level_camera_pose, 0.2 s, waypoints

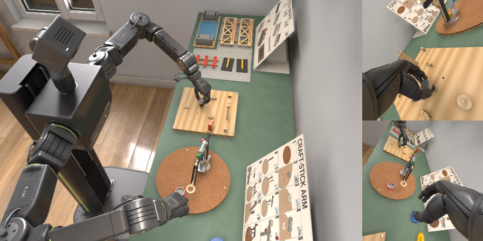R -60 788 312, 0 100 0, 71 0 70, 31, tips 13 17 104, 20 61 105, 5 60 105, -8 34 56, -18 33 50. L 50 964 922, 0 100 0, -75 0 67, 23, tips 13 -21 105, 20 -56 106, 5 -56 105, -8 -34 55, -18 -32 50. Base. Camera 1014, -4 77 64, 100 5 0
R485697328500600500571500570031t500500500i500500500m500500500r500500500l500500500 L512741480500600500425500567023t500500500i500500500m500500500r500500500l500500500 B500500500

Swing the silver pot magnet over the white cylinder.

Rr500500499l500500499 L512741480500600500425500567006t501484496i499504499m500507498r500500498l500500499
